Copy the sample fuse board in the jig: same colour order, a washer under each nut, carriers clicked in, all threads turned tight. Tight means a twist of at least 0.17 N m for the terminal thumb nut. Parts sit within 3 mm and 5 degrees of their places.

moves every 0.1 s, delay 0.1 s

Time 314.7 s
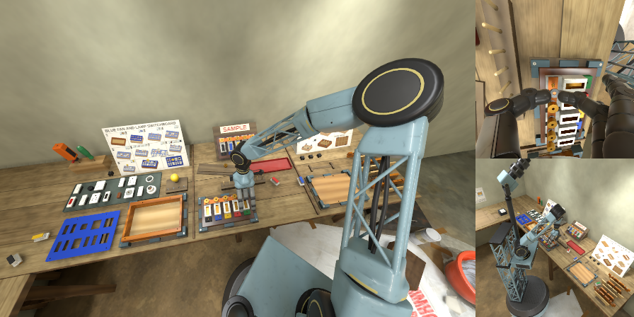C552 R507694345505598483519483403010t500482657i530596675m500515660r470594676e576542322 E535552

R501504499
hold
R501500500
hold
hold
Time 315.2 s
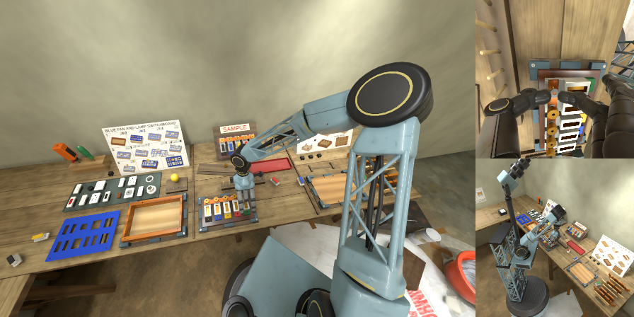C552 R507696345505598483519483403010t500482657i530596675m500515660r470594676e575543323 E535552

hold
R501501499
R501503499500500501500
R501504500
R501504500
R500505499
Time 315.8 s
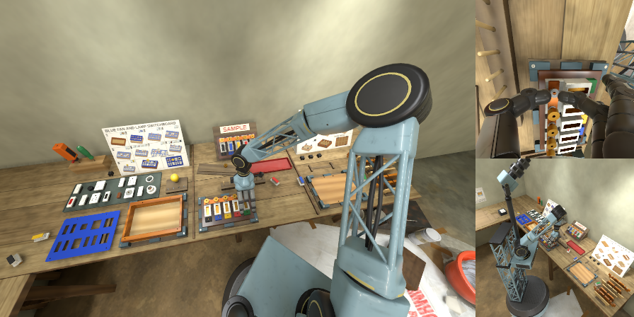C552 R507697345504599483519483403010t500482657i530596675m500515660r470594676e576543323 E535552

R500505499
R501505499
R501504500
R501499500
hold
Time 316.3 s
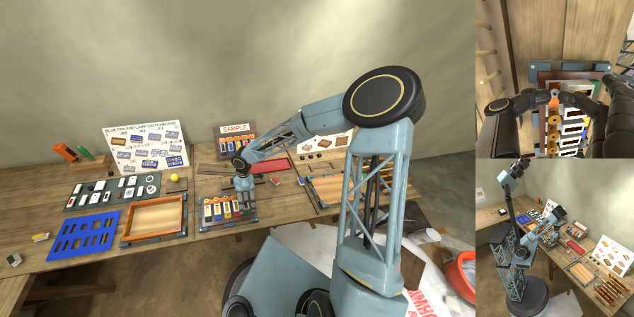C552 R507699345504598483519483403010t500482657i530596675m500516660r470594676e575545324 E535552

R501498499
hold
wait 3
R501500499500500501500t500503499i500499501m500494497
hold
hold
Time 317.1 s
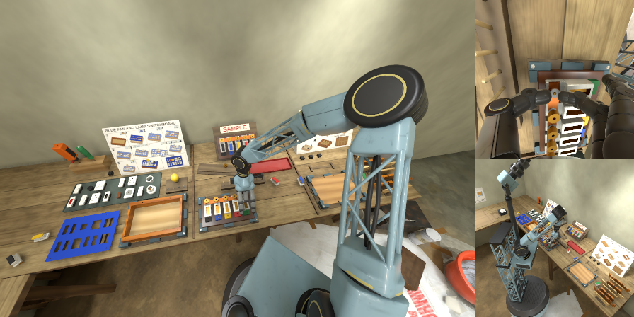C552 R507698345503599483519483403010t500482658i530595676m500515660r470594676e576544324 E535552

R501501500
R501502500
R501503500
R501503500
R501502499
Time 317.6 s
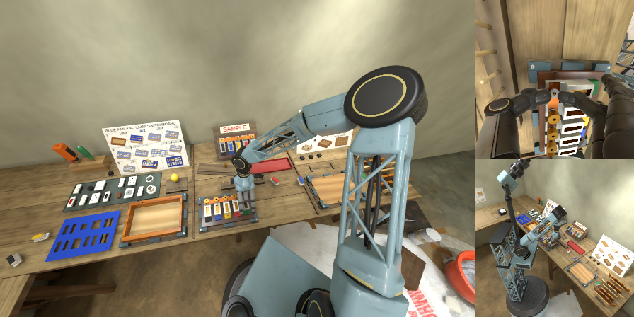C552 R507699345503599483519483403010t500482658i530595676m500515660r470594676e576545324 E535552

R501500499
hold
R501500500
hold
hold
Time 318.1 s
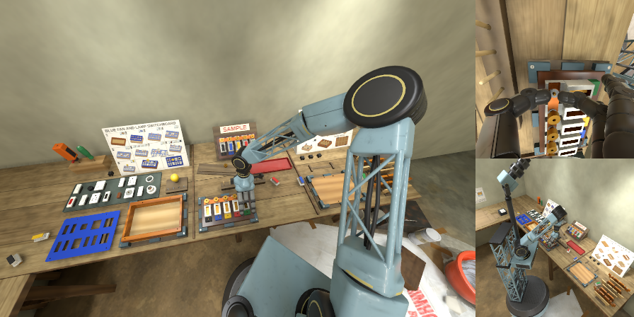C552 R507699345503599483519483403010t500482658i530595676m500515660r470594676e576545324 E535552

hold
Rt500502499m500497499
Rt500501500m500499500
Rt500499500m500501500
hold
Rt500498500m500502500
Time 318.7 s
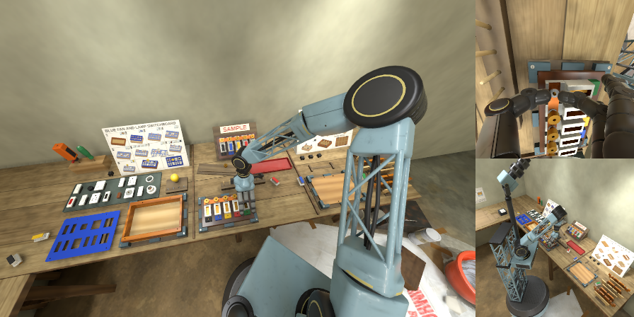C552 R507699345503599483519483403010t500482658i530595676m500515660r470594676e576545324 E535552

Rt500498500m500502500
Rt500497500m500504500
Rm500504500
hold
Rm500503501
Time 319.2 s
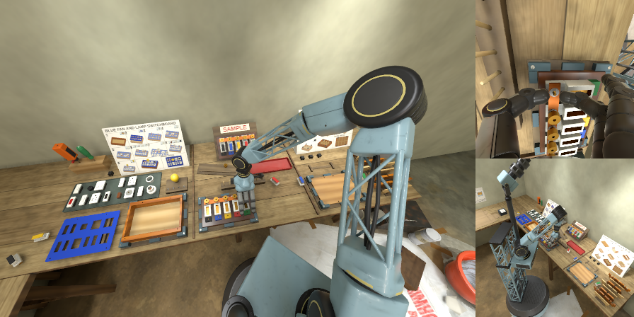C552 R507699345503599483519483403017t500478658i530595676m500519659r470594676e576545324 E535552

R501496499
R501489499501500501500
R501484499503500501500i500509496m500500501r500509496
R501482499505500501500i500517491m500499500r500519490
R500485499506500501500i500518489r500520489
R501490499504500501500i500515490r500516489
